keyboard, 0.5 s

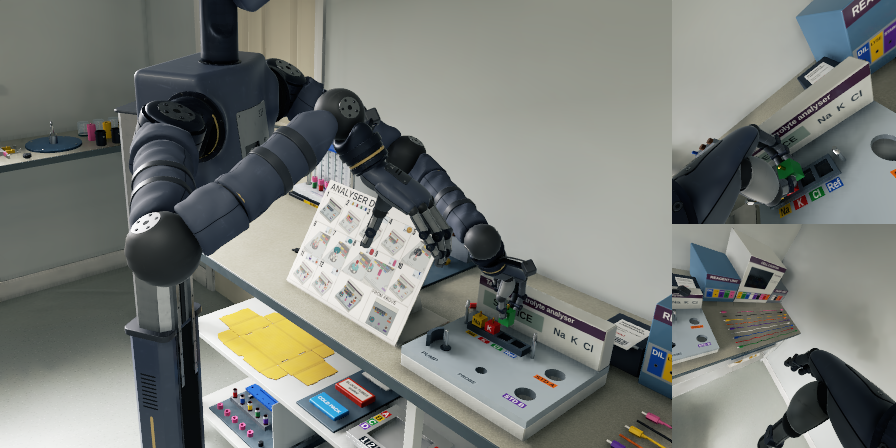R 115 436 958, 0 100 0, 94 0 -33, 96, tips 15 -12 123, 21 106 124, 4 106 125, -13 107 122, -28 104 102. L 402 763 1352, 1 100 2, -74 2 -68, 17, tips 15 -31 124, 24 -62 125, 6 -63 125, -10 -43 56, -22 -41 51. Base. Camera 894, 1 39 92, 100 -3 0

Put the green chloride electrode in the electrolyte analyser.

L> d1 f21 s4 x15
